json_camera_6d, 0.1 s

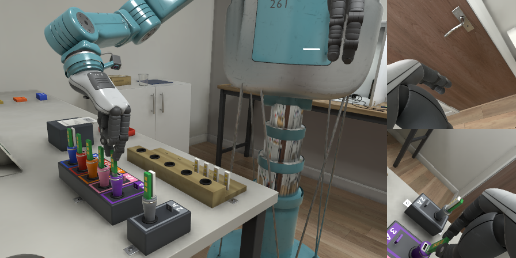R -140 38 507, -4 96 27, 68 22 -70, 1, tips 15 35 124, 16 57 125, 6 45 63. L 207 -112 422, -4 96 28, 39 -24 89, 96, tips 15 12 123, 21 -106 124, 4 -106 125. Base. Camera 313, 4 -96 -28
{"right": {"position": [-0.140, 0.038, 0.507], "rotation": [0.729, -0.157, 0.666, 0.683, 0.220, -0.696], "gripper": 0.001, "thumb": [0.015, 0.035, 0.124], "index": [0.016, 0.057, 0.125], "middle": [0.006, 0.045, 0.063]}, "left": {"position": [0.207, -0.112, 0.422], "rotation": [-0.921, -0.143, 0.361, 0.387, -0.244, 0.889], "gripper": 0.096, "thumb": [0.015, 0.012, 0.123], "index": [0.021, -0.106, 0.124], "middle": [0.004, -0.106, 0.125]}, "base": [0.000, 0.000, 0.000]}

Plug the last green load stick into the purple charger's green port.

{"right": {"position": [-0.140, 0.045, 0.510], "rotation": [0.736, -0.156, 0.659, 0.676, 0.231, -0.700], "gripper": 0.000, "thumb": [0.020, 0.067, 0.108], "index": [0.022, 0.027, 0.109], "middle": [0.006, 0.045, 0.064]}, "left": {"position": [0.207, -0.112, 0.422], "rotation": [-0.921, -0.143, 0.361, 0.387, -0.244, 0.889], "gripper": 0.096, "thumb": [0.015, 0.012, 0.123], "index": [0.021, -0.106, 0.124], "middle": [0.004, -0.106, 0.125]}, "base": [0.000, 0.000, 0.000]}
